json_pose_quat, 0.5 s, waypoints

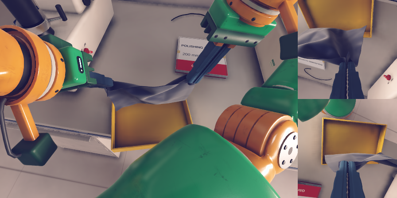R 208 -228 1055, 13 20 -97, 47 85 24, 2. L 300 -71 1056, 29 -46 -84, 51 81 -27, 2. Camera 106 -41 1296, 41 -29 -87, -58 -81 0
{"right": {"position": [0.208, -0.228, 1.055], "rotation": [0.037, 0.248, 0.961, 0.115], "gripper": 0.002}, "left": {"position": [0.300, -0.071, 1.056], "rotation": [0.205, 0.233, 0.930, -0.198], "gripper": 0.002}}

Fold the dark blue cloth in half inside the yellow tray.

{"right": {"position": [0.178, -0.217, 1.063], "rotation": [0.029, 0.248, 0.961, 0.116], "gripper": 0.005}, "left": {"position": [0.271, -0.062, 1.064], "rotation": [0.174, 0.243, 0.937, -0.179], "gripper": 0.000}}
